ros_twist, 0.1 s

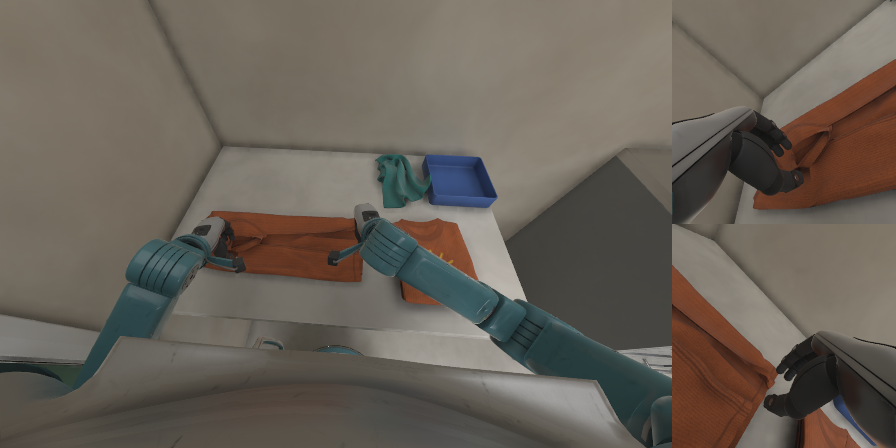R 423 -32 918, 16 1 -99, 98 10 16, 33, tips 15 23 125, 21 71 126, 4 71 125. L 358 286 920, 13 4 -99, -94 -31 -14, 33, tips 15 -23 124, 21 -71 125, 4 -71 125. Base. Head 5 56. Camera 122 6 1402, 56 4 -83, 8 -100 0

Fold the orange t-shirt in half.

right_twist: {linear: {x: -0.034, y: -0.025, z: 0.016}, angular: {x: 0.01, y: 0.08, z: 0.49}}
right_gripper: {position: 0.034}
right_thumb: {thumb_x: 0.000, thumb_y: 0.000, thumb_z: 0.000}
right_index: {index_x: 0.000, index_y: 0.000, index_z: 0.000}
right_middle: {middle_x: 0.000, middle_y: 0.000, middle_z: 0.000}
left_twist: {linear: {x: 0.028, y: -0.109, z: 0.010}, angular: {x: -0.01, y: -0.01, z: 0.22}}
left_gripper: {position: 0.033}
left_thumb: {thumb_x: 0.000, thumb_y: 0.000, thumb_z: 0.000}
left_index: {index_x: 0.000, index_y: 0.000, index_z: 0.000}
left_middle: {middle_x: 0.000, middle_y: 0.000, middle_z: 0.000}
cmd_vel: {linear: {x: 0.000, y: 0.000}, angular: {z: 0.00}}
head: {pan: 0.00, tilt: 0.00}
